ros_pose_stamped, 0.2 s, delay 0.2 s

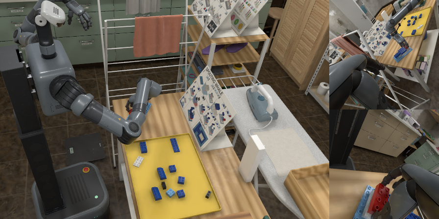R 444 -51 866, 1 0 -100, -63 78 -1, 39, tips 17 8 124, 27 81 125, 6 45 64, -14 42 57. L 279 410 1205, 0 0 -100, -66 75 0, 96, tips 17 13 122, 29 -106 123, 6 -107 125, -18 -107 121. Base. Camera -72 -1281 2129, 37 63 -68, 89 -44 7
right_pose: {position: {x: 0.4435, y: -0.0507, z: 0.8664}, orientation: {x: -0.335, y: 0.942, z: -0.002, w: 0.004}}
right_gripper: {position: 0.0388}
right_thumb: {thumb_x: 0.0170, thumb_y: 0.0077, thumb_z: 0.1237}
right_index: {index_x: 0.0267, index_y: 0.0812, index_z: 0.1250}
right_middle: {middle_x: 0.0056, middle_y: 0.0449, middle_z: 0.0636}
right_ring: {ring_x: -0.0135, ring_y: 0.0425, ring_z: 0.0565}
left_pose: {position: {x: 0.2795, y: 0.4103, z: 1.2046}, orientation: {x: -0.353, y: 0.936, z: -0.001, w: 0.002}}
left_gripper: {position: 0.0960}
left_thumb: {thumb_x: 0.0169, thumb_y: 0.0127, thumb_z: 0.1219}
left_index: {index_x: 0.0291, index_y: -0.1060, index_z: 0.1235}
left_middle: {middle_x: 0.0056, middle_y: -0.1069, middle_z: 0.1246}
left_ring: {ring_x: -0.0180, ring_y: -0.1070, ring_z: 0.1210}
base: {forward: 0.0000, left: 0.0000, turn_left: 0.000}

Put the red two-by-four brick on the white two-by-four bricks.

right_pose: {position: {x: 0.4456, y: -0.0488, z: 0.8526}, orientation: {x: -0.332, y: 0.943, z: -0.001, w: 0.004}}
right_gripper: {position: 0.0237}
right_thumb: {thumb_x: 0.0193, thumb_y: 0.0281, thumb_z: 0.1225}
right_index: {index_x: 0.0247, index_y: 0.0611, index_z: 0.1219}
right_ring: {ring_x: -0.0134, ring_y: 0.0423, ring_z: 0.0567}
left_pose: {position: {x: 0.2797, y: 0.4103, z: 1.2046}, orientation: {x: -0.353, y: 0.935, z: -0.001, w: 0.002}}
